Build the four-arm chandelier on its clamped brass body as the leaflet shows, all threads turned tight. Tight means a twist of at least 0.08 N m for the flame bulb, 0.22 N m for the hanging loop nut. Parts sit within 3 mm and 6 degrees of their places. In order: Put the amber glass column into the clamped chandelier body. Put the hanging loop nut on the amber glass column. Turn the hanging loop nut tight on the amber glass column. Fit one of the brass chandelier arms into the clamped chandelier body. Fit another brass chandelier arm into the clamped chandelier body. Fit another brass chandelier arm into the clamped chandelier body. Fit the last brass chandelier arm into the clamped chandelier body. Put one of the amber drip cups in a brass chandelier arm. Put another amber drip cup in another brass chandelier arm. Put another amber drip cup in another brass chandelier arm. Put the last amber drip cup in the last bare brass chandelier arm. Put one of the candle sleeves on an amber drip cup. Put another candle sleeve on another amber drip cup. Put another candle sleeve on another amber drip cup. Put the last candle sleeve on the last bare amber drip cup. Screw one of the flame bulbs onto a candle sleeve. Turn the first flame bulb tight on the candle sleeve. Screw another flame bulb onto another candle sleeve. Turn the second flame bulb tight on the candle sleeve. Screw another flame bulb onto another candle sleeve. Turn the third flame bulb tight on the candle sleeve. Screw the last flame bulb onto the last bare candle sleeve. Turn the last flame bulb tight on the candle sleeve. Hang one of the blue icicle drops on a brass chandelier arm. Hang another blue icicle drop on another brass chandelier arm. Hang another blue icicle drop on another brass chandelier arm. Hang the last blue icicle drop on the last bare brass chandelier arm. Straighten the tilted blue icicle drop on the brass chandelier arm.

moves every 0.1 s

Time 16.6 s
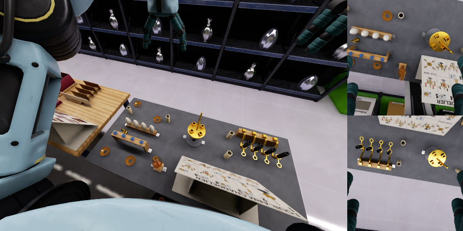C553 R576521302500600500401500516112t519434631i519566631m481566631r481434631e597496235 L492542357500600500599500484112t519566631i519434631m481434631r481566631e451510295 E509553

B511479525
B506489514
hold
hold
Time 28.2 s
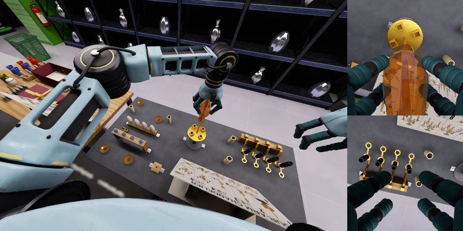C553 R602582283500600500401500516029t519477631i519523631m481523631r481477631e625558218 L533598329500600500600500495035t519525630i519475631m481475631r481525630e460539306 E509553

L499535499501500499500
L499535499
L499535499
L499534499
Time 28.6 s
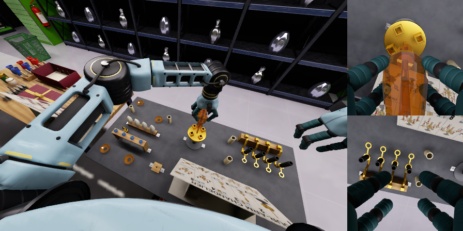C553 R602582284500600500401500516029t519477631i519523631m481523631r481477631e625558218 L533611329500600500600500495034t519525630i519475631m481475631r481525630e460545307 E509553

L499534499
L499531499
L499528499e507512499
L499520499
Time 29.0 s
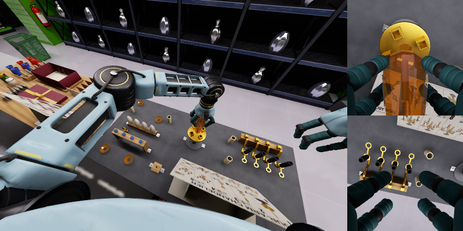C553 R602582284500600500401500516029t519477631i519523631m481523631r481477631e625558218 L533623329500600500600500495034t519525630i519475631m481475631r481525630e461551306 E509553

L499512499
L499505499
hold
hold
